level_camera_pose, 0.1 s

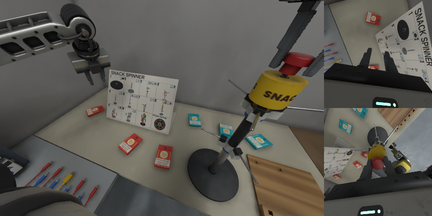R 211 56 177, 0 100 0, 55 0 -83, 32. L -271 201 421, -27 91 32, 77 0 64, 36. Base. Head 20 40. Camera 504, 0 64 77, 100 0 0
R553514294500600500555500417032 L432550355473591532577500564036 B500500500 E500500

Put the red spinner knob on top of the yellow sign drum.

R553515294500600499509499400022
